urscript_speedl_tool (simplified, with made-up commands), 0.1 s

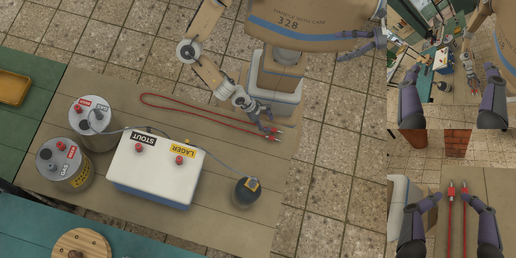R 353 1635 637, 66 72 -21, -29 -1 -96, 36, tips 0 -26 146, 0 26 147. L 464 1071 669, -90 43 0, 22 46 86, 126, tips 0 75 146, 0 -74 147. Base. Camera 1703, 2 94 35, 100 -2 0

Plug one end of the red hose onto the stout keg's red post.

right: speedl(in_tool([-0.011, -0.005, 0.060, 0.00, 0.00, 0.00]), a=5)
right: rq_move(202)
right: set_thumb([0.000, 0.045, -0.010])
right: set_index([0.000, -0.075, -0.020])
left: speedl(in_tool([0.000, 0.000, 0.000, 0.00, 0.00, 0.00]), a=5)
left: rq_move(0)
left: set_thumb([0.000, 0.000, 0.000])
left: set_index([0.000, 0.000, 0.000])
set_base([0.000, 0.000, 0.00])
